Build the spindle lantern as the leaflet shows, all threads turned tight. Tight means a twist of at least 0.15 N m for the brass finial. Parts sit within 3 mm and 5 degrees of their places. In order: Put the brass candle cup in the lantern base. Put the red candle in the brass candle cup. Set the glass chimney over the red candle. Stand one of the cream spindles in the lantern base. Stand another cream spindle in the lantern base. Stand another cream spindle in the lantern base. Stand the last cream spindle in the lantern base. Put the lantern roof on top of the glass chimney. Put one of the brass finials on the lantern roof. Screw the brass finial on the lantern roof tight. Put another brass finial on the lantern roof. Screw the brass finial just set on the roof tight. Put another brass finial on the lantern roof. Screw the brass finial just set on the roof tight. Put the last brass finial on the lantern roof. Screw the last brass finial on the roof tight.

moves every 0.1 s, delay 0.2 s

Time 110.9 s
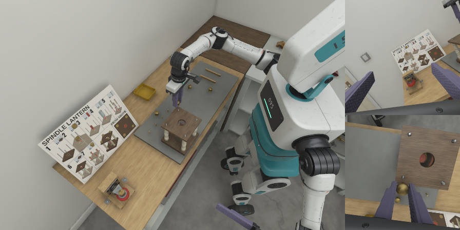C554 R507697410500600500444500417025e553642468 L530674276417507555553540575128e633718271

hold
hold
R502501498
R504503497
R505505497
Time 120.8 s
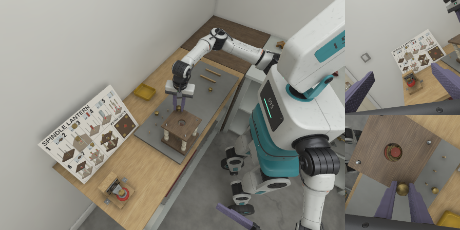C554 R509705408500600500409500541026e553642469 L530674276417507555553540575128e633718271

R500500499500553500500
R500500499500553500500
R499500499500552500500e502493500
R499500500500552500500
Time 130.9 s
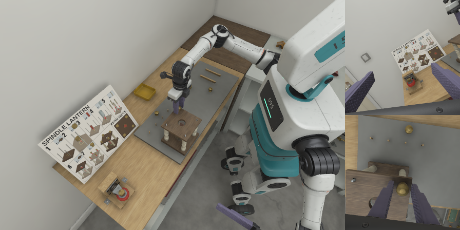C554 R509705408500600500539500592038e554638468 L530674276417507555553540575128e633718271

R500500500500447500500
R500500500500447500500
R500500500500448500500
R500500500500448500500
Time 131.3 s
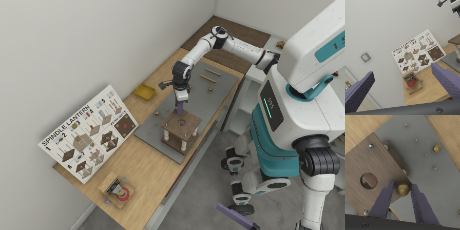C554 R509706408500600500460500592038e554641469 L530674276417507555553540575128e633718271

R500500500500447500500
R500500500500447500500e501501502
R500500501500448500500
R500500500500448500500
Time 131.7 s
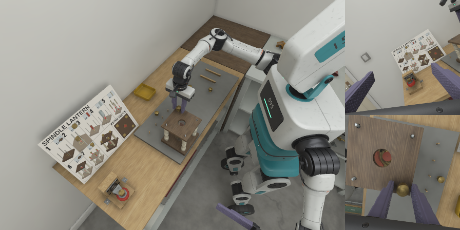C554 R509706408500600500406500535038e553643469 L530674276417507555553540575128e633718271

R500500500500447499500
R500500500500447499500
R500500500500447500500
R500500500500447500500
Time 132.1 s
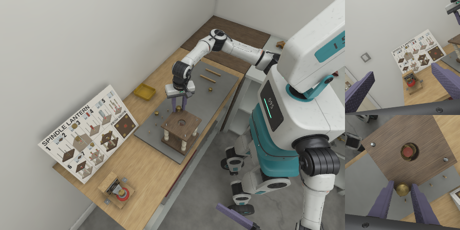C554 R509706408500600500410500457038e553645469 L530674276417507555553540575128e633718271

R500500500500448500500
R500500500500448500500
R500500500500447500500e500500500
R500500500500447500500
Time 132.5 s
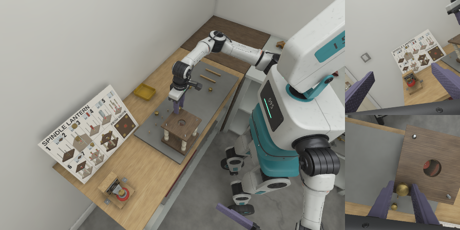C554 R509705408500600500469500405038e553646469 L530674276417507555553540575128e633718271

R500500500500448500500
R500501500500448500500
R500500500500459500500
R500499500500481500500
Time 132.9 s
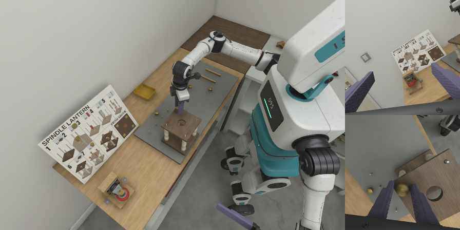C554 R509706408500600500547500412038e553647469 L530674276417507555553540575128e633718271

R500500500
R500501500500500500500
hold
hold
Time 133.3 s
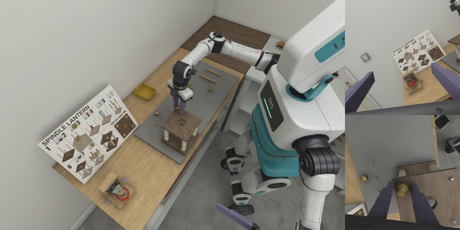C554 R509706408500600500561500421038e553648469 L530674276417507555553540575128e633718271

R500500500500500500475
hold
hold
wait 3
R500500500500512500500
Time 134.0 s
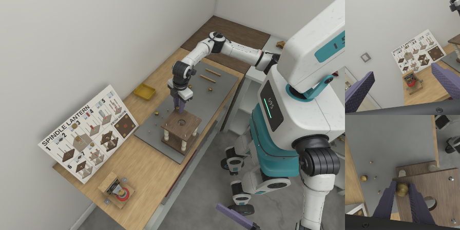C554 R509706408500600500561500421026e553648469 L530674276417507555553540575128e633718271

R500500500500532500500
R500500500500546500500
R500500500500551500500e501493500
R500500500500551500500
